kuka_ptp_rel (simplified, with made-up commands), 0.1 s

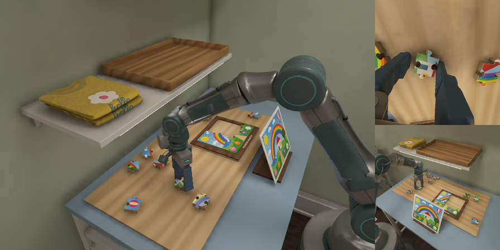R joints -19 34 92 0 54 125, 585 192 23, 0 -1 -100, 96 -27 0, 57. Torso joints 18. Base. Camera 75 653 694, 60 -59 -54, -71 -71 -1

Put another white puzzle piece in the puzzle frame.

PTP_REL {A1 0.02, A2 0.09, A3 -0.23, A4 -0.04, A5 0.21, A6 0.00}
GRIP(17.3)
